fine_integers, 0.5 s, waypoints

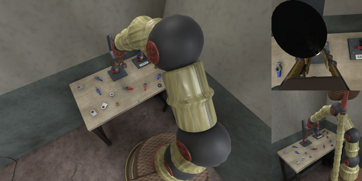R 681 149 833, 41 12 -91, 29 -96 0, 35. Base. Camera 43 176 1502, 51 -13 -85, -25 -97 0
68146,14918,83259,-29742,-4348,-6621,3485,0,0,0

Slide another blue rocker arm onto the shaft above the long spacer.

62189,11110,87232,-29595,-5403,-6138,7489,8,-9,0
